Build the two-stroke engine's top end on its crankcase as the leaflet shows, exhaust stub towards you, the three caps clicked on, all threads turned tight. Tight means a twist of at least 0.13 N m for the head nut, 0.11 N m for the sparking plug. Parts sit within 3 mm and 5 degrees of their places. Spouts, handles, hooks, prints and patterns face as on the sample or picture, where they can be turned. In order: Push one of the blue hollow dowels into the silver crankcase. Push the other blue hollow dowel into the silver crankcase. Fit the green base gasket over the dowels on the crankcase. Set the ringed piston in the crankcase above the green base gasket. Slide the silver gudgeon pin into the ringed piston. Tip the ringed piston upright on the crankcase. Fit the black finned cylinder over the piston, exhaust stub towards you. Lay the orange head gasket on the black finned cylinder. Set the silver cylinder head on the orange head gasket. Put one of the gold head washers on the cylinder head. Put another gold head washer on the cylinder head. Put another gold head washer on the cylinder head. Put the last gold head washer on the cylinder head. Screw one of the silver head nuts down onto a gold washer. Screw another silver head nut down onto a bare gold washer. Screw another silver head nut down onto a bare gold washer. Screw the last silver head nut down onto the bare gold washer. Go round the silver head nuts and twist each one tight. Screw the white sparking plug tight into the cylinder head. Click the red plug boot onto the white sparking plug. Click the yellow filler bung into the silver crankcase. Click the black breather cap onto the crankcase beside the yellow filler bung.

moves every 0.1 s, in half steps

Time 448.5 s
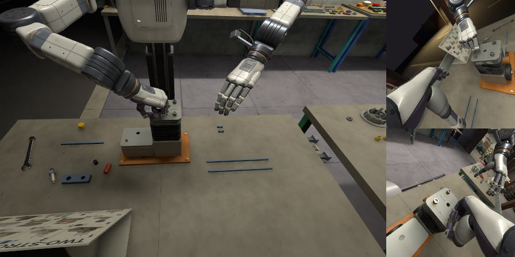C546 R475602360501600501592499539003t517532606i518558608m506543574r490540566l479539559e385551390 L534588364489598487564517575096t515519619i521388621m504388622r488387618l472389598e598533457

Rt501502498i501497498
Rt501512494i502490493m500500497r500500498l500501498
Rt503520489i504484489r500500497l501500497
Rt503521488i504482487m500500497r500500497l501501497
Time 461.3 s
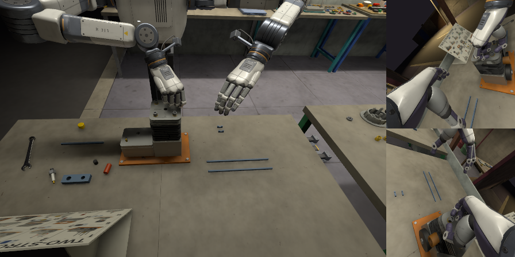C546 R488602377500600500573500432009t517529606i518565608m506543574r490541566l479539560e388543389 L534588364489598487564517575096t515519619i521388621m504388622r488387618l472389598e598534457

R502498498500416498500e475466503
R505498497500422498500
R502500498500426498500
R500502498500430500500
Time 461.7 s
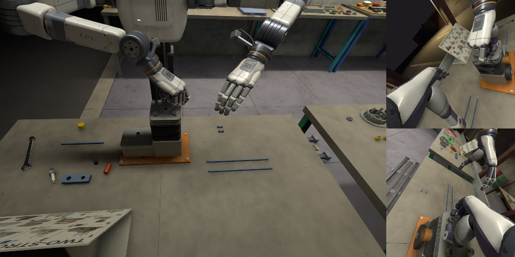C546 R489602376500600500598500483009t517529606i518565608m506543574r490541566l479539560e385539390 L534588364489598487564517575096t515519619i521388621m504388622r488387618l472389598e598533457

R502500498500450498500
R502500500500478498500
hold
hold
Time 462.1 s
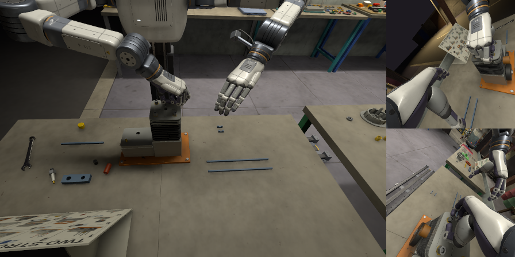C546 R489602376501600500600499505009t517529606i518565608m506543574r490541566l479539560e386542389 L534588364489598487564517575096t515519619i521388621m504388622r488387618l472389598e597533457

Rt500503500i500496500
Rt500504500i501495500
R500500500t500504500i501494500
Rt500503500i501494500
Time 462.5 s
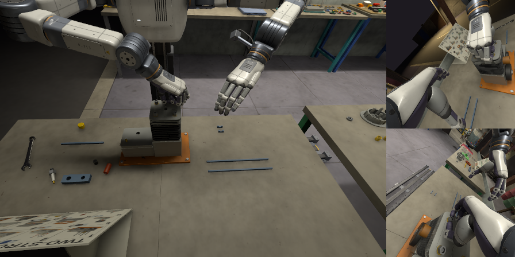C546 R489602376501600500600499505004t518533606i518560608m506543574r490541566l479539560e386542389 L534588364489598487564517575096t515519619i521388621m504388622r488387618l472389598e597533457

Ri500494500
Rt500499500i500499499
Rt501504497i502493495m500501499r500500499l500500499
Rt502514492i503485490m500500497r500500497l500500498
Rt502520487i504479485l501500497
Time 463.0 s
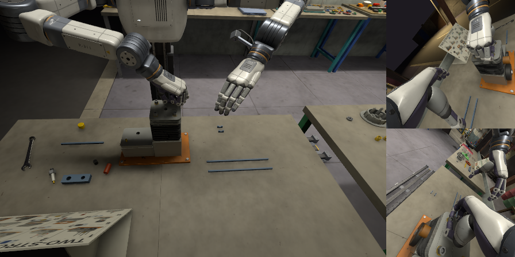C546 R489602376501600500600499505001t518535606i520557608m506543572r490541565l479539559e386542389 L534588364489598487564517575096t515519619i521388621m504388622r488387618l472389598e598533457

Rt502519488m501500497r500500497
Rt503521487i504478485m501500497r500500497l501501497
Rt503521487m500500497r500500497
Ri505478484m500500497r500500497l500500498
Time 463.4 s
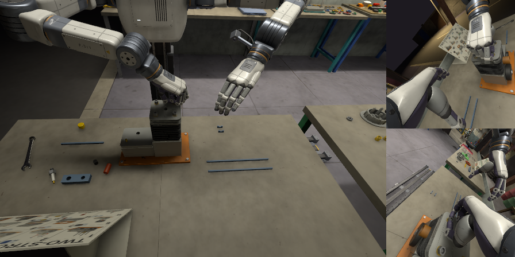C546 R489602376501600500600499505000t517535606i519557609m507543568r490540561l479540555e386542389 L534588364489598487564517575096t515519619i521388621m504388622r488387618l472389598e598533457

Rt503521486m500500497r500501497l500500498
R498502500500510500500
R498502500500524500500m500500497r500501498l500501498
R498502500500532500500
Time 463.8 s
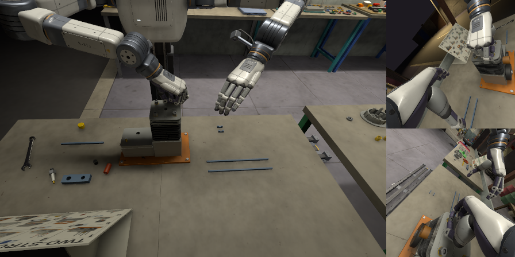C546 R489602376501600500600499500000t517535606i518557609m507543565r490541558l479540553e385541390 L534588364489598487564517575096t515519619i521388621m504388622r488387618l472389598e598533457

R496500499500534502500
R496500497500534502500m500501499r499501499l500501499
R498502498500534500500e500482500
R496500499500532500500
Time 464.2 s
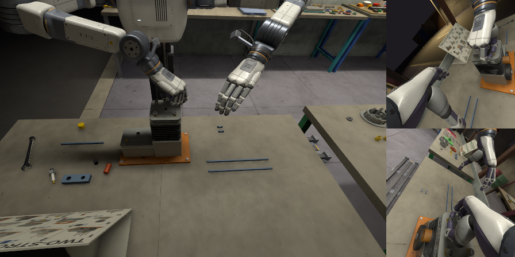C546 R489602376501600500596499473001t517535606i518557609m507544563r490542557l478541551e385537390 L534588364489598487564517575096t515519619i521388621m504388622r488387618l472389598e598533457

R496500499500532500500
R496502499502534500500
R496502499502534500500
R496500499500534502500e509498498
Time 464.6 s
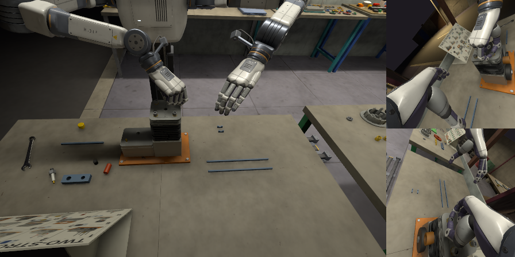C546 R489602376501600500588499452001t516535606i518557609m507544563r490542557l478541551e385537389 L534588364489598487564517575096t515519619i521388621m504388622r488387618l472389598e598533457

R496500499500534502500
R496500499500534500500
R496500499500534500500
R498500500500524500500
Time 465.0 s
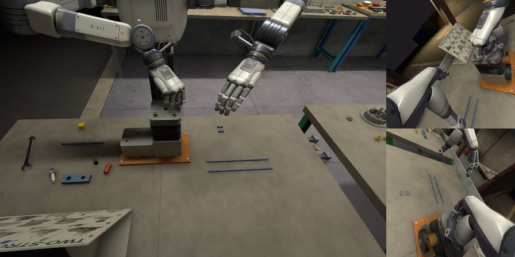C546 R489602376501600500574499432001t516535606i518557609m507544563r490542557l478541551e388538389 L534588364489598487564517575096t515519619i521388621m504388622r488387618l472389598e598533457

hold
hold
Rt504518489i505480486m500501500r500501499
R498500500t502508496i502491495
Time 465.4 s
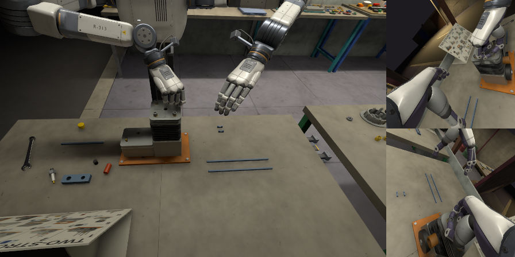C546 R489602376501600499571499429001t517535606i518557609m507545563r490542556l478541551e388538389 L534588364489598487564517575096t515519619i521388621m504388622r488387618l472389598e597533457

Rt500499500i500501500m500499500r500499500
Rt500497500i500503500m500499500r500499500
Rt499495501i499505500
Rt500493500i499508499m500499504r500499502l500500502
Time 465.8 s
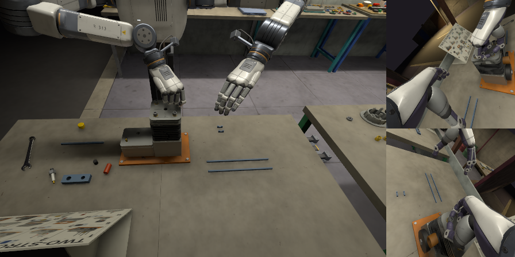C546 R488602376501600499571499429004t517533607i518559609m507544563r490542556l478541551e388538389 L534588364489598487564517575096t515519619i521388621m504388622r488387618l472389598e597533457

Rt500497500i499505499m500500506r500499506l500499503
Rt501500499m500501507l501497504
Rm500500506l501499505
Ri500499500m500500505r500500502
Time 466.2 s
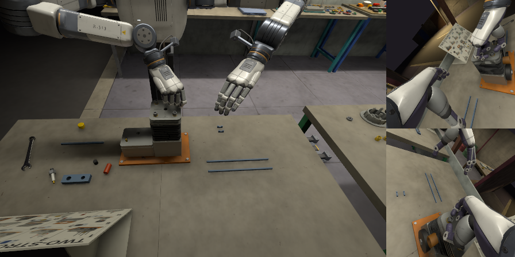C546 R488602376501600500571499429011t517529606i517565608m507544571r490541562l479539556e388538389 L534588364489598487564517575096t515519619i521388621m504388622r488387618l472389598e597533457

Rr500500502l500500503
Rr500500502l500500502
Rr500500502
R500500500500498500500r500500502
R500502500502474502500e491486502 Le500500500
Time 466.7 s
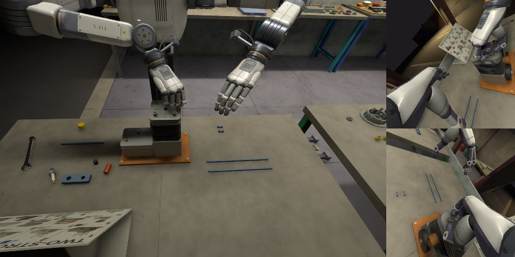C546 R489602376501600500571499430010t517530606i517565608m507544574r490541565l478539559e388538389 L534588364489598487564517575096t515519619i521388621m504388622r488387618l472389598e598533457

R500502500502444502500e487468504
R502500498500428500500
R502500498500426498500
R502500498500430498500
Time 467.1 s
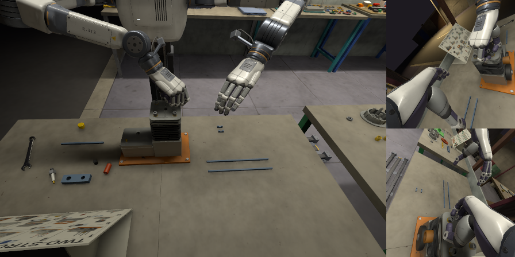C546 R489602376500600500595500469010t517529606i517564608m507544574r490541566l478539559e386533389 L534588364489598487564517575096t515519619i521388621m504388622r488387618l472389598e597532457

R502498498500432500500
R504500501500428500500e509556498
R504500501500420498500e523586498
R504500503500424498500
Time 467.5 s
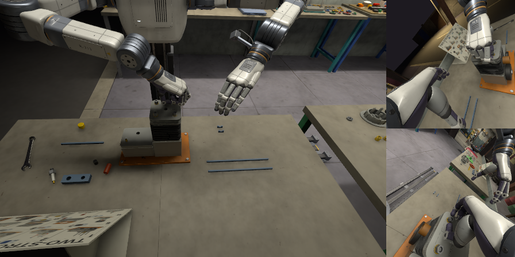C546 R489602376500600500598500520010t517529606i517565608m507544574r490541566l478539559e388544389 L534588364489598487564517575096t515519619i521388621m504388622r488387618l472389598e597533457

R502500502500454498500
hold
hold
hold
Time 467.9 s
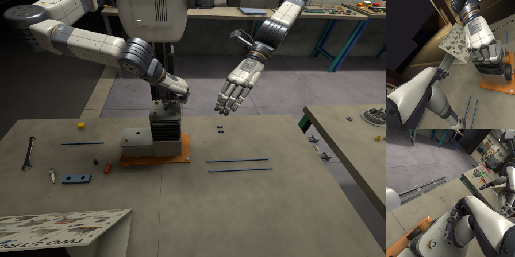C546 R490602376501600501592499540010t517529606i517565608m507544574r490541566l478539559e391548389 L534588364489598487564517575096t515519619i521388621m504388622r488387618l472389598e597533457

hold
hold
R500500498500498502500
R498500498
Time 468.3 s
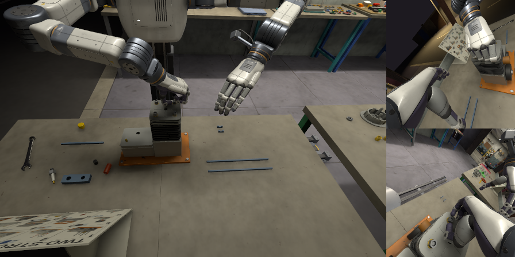C546 R490602376501600501592499540010t517529606i517565608m507544574r490541566l478539559e392548389 L534588364489598487564517575096t515519619i521388621m504388622r488387618l472389598e597533457

R500500498
hold
hold
Rt500501501i500498500
Rt501505501i501495500
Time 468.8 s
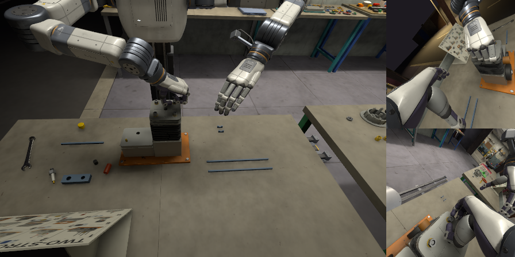C546 R490602376500600500591500540009t517530607i518563608m507544574r490541566l478539559e392548389 L534588364489598487564517575096t515519619i521388621m504388622r488387618l472389598e597533457

Rt500505500i501495500
Ri501494500
Ri501495500
Rt500497500i500499500
Rt501506496i501492495m500500499r500500499l501500499
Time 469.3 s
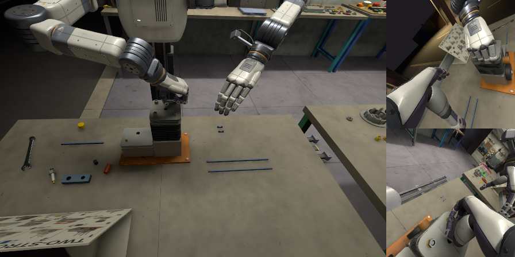C546 R490602376500600500591500540003t517533607i519558609m507544574r490541566l478539559e392548389 L534588364489598487564517575096t515519619i521388621m504388622r488387618l472389598e597533457

Rt502516491i503485489m500500497r500500497l501500497
Rt503520487i505480485
Rt503519488m500500497r500500497l500500497
Rt503521487i505479485m500500497r500500497
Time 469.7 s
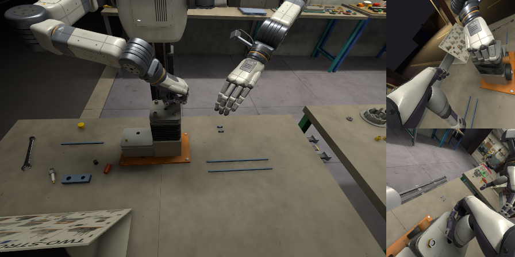C546 R490602376500600500591500540001t518535606i518557608m507544570r490541563l479540556e392548389 L534588364489598487564517575096t515519619i521388621m504388622r488387618l472389598e597533457

Rm500500497l501501498
Rm500500497r500500497l501501498
hold
R498502500500510500500i505478484m500500497r500501497l500500498
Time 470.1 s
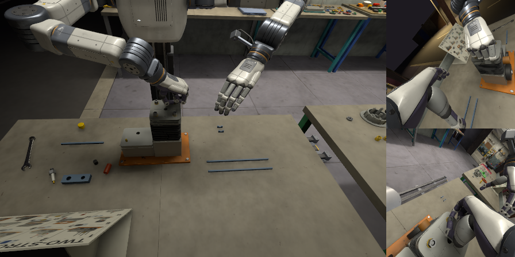C546 R490602376500600500591500540001t518535606i518557608m507544567r490541560l479540554e392548389 L534588364489598487564517575096t515519619i521388621m504388622r488387618l472389598e597533457

R498502500500522500500
R498502500500530500500m500500497r500501498l500501498
R498502498500532500500
R496500497500534500500
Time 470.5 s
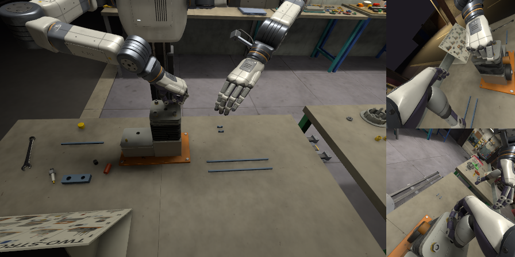C546 R490602376501600501597499525001t516535606i519557608m507544564r490541557l479541552e388547389 L534588364489598487564517575096t515519619i521388621m504388622r488387618l472389598e597533457

R496502497500534500500m500501499r499501499l500501499
R496502497500534502500
R496502497500534502500
R498502498500534500500
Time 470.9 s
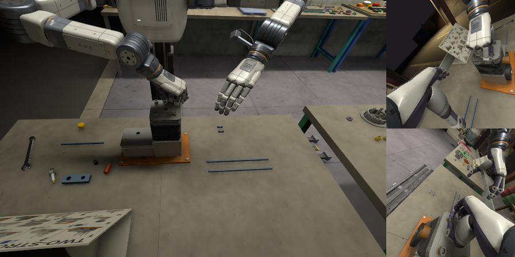C546 R489602376500600500600500499001t515535606i519557609m507545562r490542556l478542551e385543390 L534588364489598487564517575096t515519619i521388621m504388622r488387618l472389598e597533457

R496502497500534500500
R496502497500534500500e498474500
R496502499500532502500
R498502500498532502500
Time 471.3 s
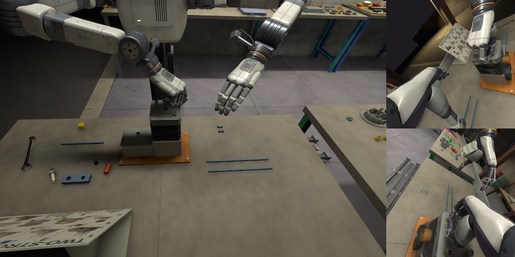C546 R489602376501600500597500475001t515535606i519557609m507545562r490542556l478542551e384538390 L534588364489598487564517575096t515519619i521388621m504388622r488387618l472389598e597533457

R498502500500534500500
R498502500500526500500
R500500502500512500500
hold
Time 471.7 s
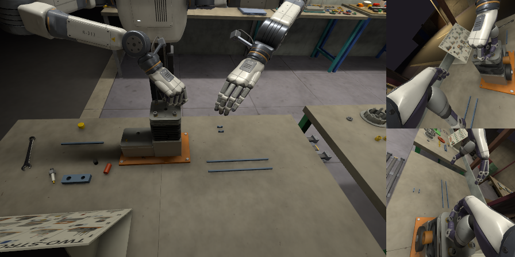C546 R489602375500600500591500459001t514535606i519556608m507545562r490542556l478542551e385538390 L534588364489598487564517575096t515519619i521388621m504388622r488387618l472389598e597533457

hold
Rt507520488i505480485r500501500
Rt503510495i502490494
Rt500499500i501500500r500499500
Rt500497500i500502500r500499500
Rt500495501i499505500
Rt501492501i499509499m500499503r500499502l500498502
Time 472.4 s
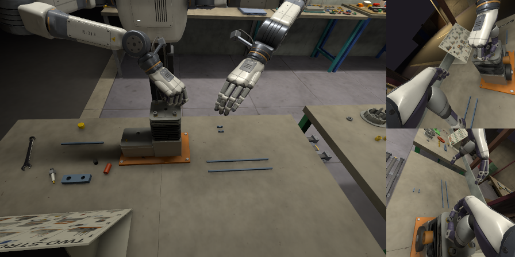C546 R489602376500600500591500459004t514533606i518559609m507545562r490542556l478542550e385538390 L534588364489598487564517575096t515519619i521388621m504388622r488387618l472389598e597533457

Rt502496500i499507499m500498507r500499503l500499503
R500500500t502499499i499503499m500498507r500499507l501498506
Rt502501499m500500506l501499503
Rt501501500i500499500m499501505l501498503
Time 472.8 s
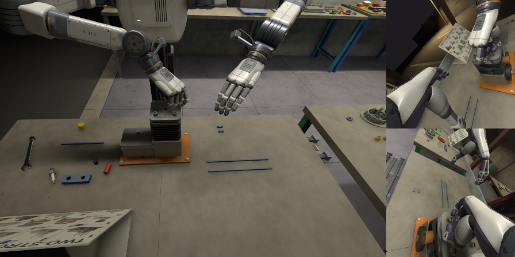C546 R489602376500600500591500459010t517529606i517565607m507543570r490540562l479540556e385538390 L534588364489598487564517575096t515519619i521388621m504388622r488387618l472389598e597533457

Rr500500502l500499503
Rm500500502r500500502
Rm500500501r500500502
Rl500500501
Rr500500501
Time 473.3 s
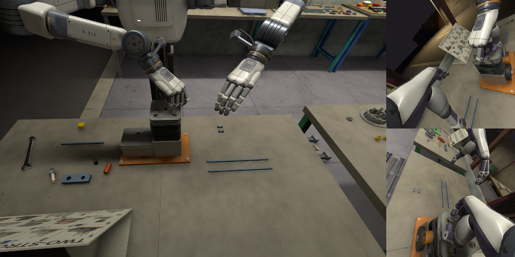C546 R489602376500600500591500459010t517530607i518565608m506543574r490540565l478539559e385538390 L534588364489598487564517575096t515519619i521388621m504388622r488387618l472389598e597533457

hold
R500500502
hold
hold
R500494500
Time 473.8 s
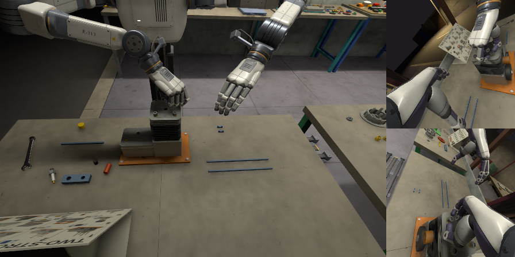C546 R489602376500600500591500459010t517530607i518565608m506543574r490540566l478539559e385538390 L534588364489598487564517575096t515519619i521388621m504388622r488387618l472389598e597533457

R500460500500494500500
R500424500500486500500
R498410500500476500500
R496418499500470500500
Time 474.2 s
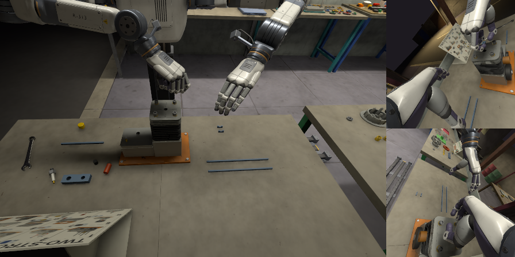C546 R488587376501600500596499471010t517530607i518565608m506543574r490540566l478539559e383532390 L534588364489598487564517575096t515519619i521388621m504388622r488387618l472389598e597533457

R484452499500466500500
R472492499502466500500e477510506
R456534496502466502500
R446560496500466502500
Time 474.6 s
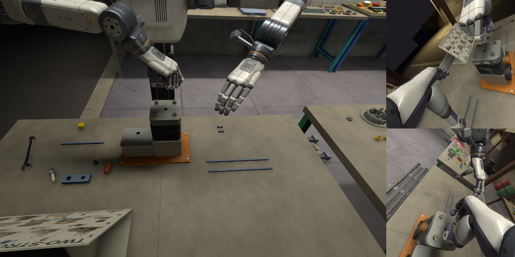C546 R481587376499600500600501495010t517530607i518565608m506543574r490540566l478539559e379533391 L534588364489598487564517575096t515519619i521388621m504388622r488387618l472389598e597533457

R447572498500468500500
R454570497500472500500
R474556499500484500500
R490540500
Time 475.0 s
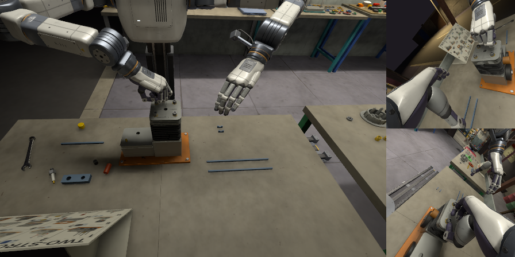C546 R474600375500600500599500511010t517530607i518565608m506543574r490540566l478539559e372544394 L534588364489598487564517575096t515519619i521388621m504388622r488387618l472389598e597533457

R500520500
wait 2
R500500500
Rt501505500i501495500
hold
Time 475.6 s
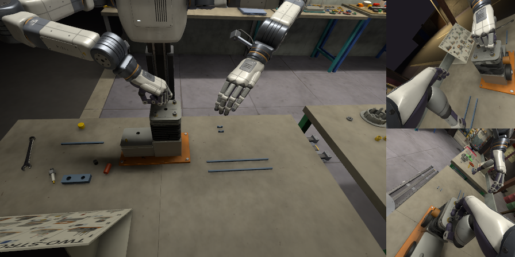C546 R474602375500600500599500511009t517530607i518565608m506543574r490540566l478539559e372546394 L534588364489598487564517575096t515519619i521388621m504388622r488387618l472389598e597533457

Rt500504500i500495500
Rt500501500i500495500
Rt500497499i501495500
Ri500497500
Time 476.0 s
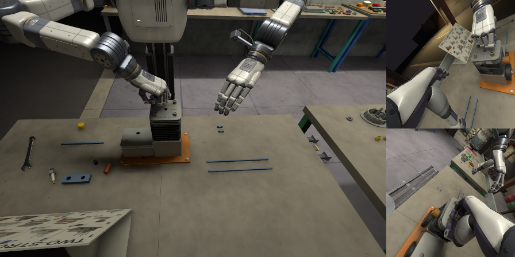C546 R474602375500600500599500511003t518533607i518558608m506543574r490540566l478539559e372546394 L534588364489598487564517575096t515519619i521388621m504388622r488387618l472389598e597533457

Rt501507496i502493495m500500499r500500499l501501499
Rt502517492i503486490m500500497r500500497l501501498
Rt502522488i504481486l501501497
Rt502520488m500500497r500500497
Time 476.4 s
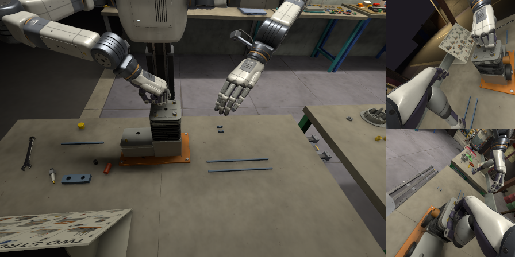C546 R474602375500600500599500511001t518534606i519557608m506544571r490540564l479540557e373546394 L534588364489598487564517575096t515519619i521388621m504388622r488387618l472389598e597533457

Rt503521487i505479485m500500497r500500497l500500498
Rm500500497r500500497l500500498
Rm500500497r500500497l500501498
hold
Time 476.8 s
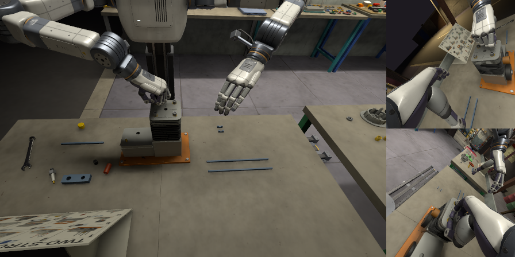C546 R474602375500600500599500511001t518535606i518557609m506544567r490540560l479540554e372545394 L534588364489598487564517575096t515519619i521388621m504388622r488387618l472389598e597533457

Ri505478484m500500497r500501497l500501498
R500502500500502500500e502492498
R500502500500512500500m500500497r500501498l500501498
R500502500500524500500
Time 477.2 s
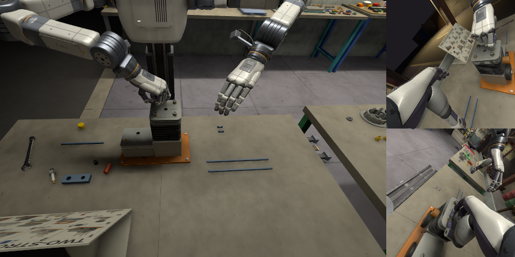C546 R474602375500600500600500505001t518535606i519557609m506544564r490541557l478542552e372544394 L534588364489598487564517575096t515519619i521388621m504388622r488387618l472389598e597533457

R500502500500532500500m500501498r500501499
R500502500500534500500
R498502500500534500500
R498502500500532500500
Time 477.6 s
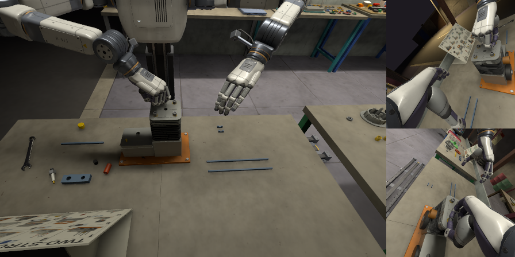C546 R474602375500600500598500481001t517535606i519557609m506545562r490542557l478542551e370541394 L534588364489598487564517575096t515519619i521388621m504388622r488387618l472389598e597533457

R498502500500534502500
R498502500500534502500e502486498
R500502500500532500500
R498502500500532500500
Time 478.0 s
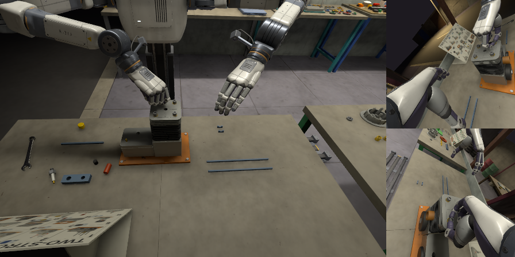C546 R474602375500600500591500459001t517535606i519557609m506545562r490542557l478542551e370539395 L534588364489598487564517575096t515519619i521388621m504388622r488387618l472389598e598533457

R498502500500534500500
R498502500500534502500
R498502500502534502500
R498502500502532500500
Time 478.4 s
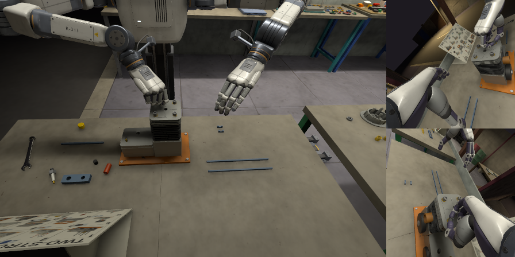C546 R473602375500600500579500438001t516535606i519557609m506545562r490542557l478542551e371541394 L534588364489598487564517575096t515519619i521388621m504388622r488387618l472389598e598533457

R498502500500520500500
hold
hold
Rt503517490i503483488r500501499
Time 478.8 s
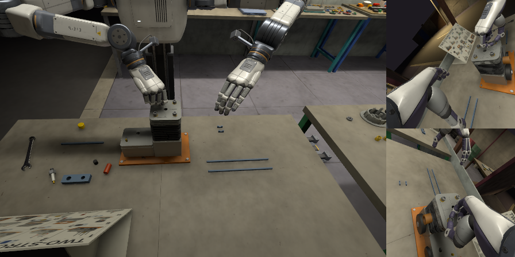C546 R473602375500600500575500434001t517535606i519557609m506545562r490542557l478542551e372541394 L534588364489598487564517575096t515519619i521388621m504388622r488387618l472389598e598533457

Rt501506497i501494497
Rt500499500i500501500r500499500
Rt500496501i500503500r500499501
Rt500494501i499505500
Rt500493500i499508499m500499505r500498503l501498502
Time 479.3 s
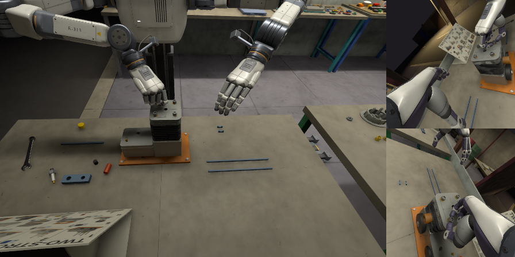C546 R473602375500600500575500434008t517530607i519561608m506545563r490542557l478542551e372541394 L534588364489598487564517575096t515519619i521388621m504388622r488387618l472389598e597533457

Rt501498499i499506499m500499506r500499506l500499502
Ri499503500m500500506l500498505
Ri499500500m500500506r500500503l500499504
Rt500501500i500499500m500500506r500500502
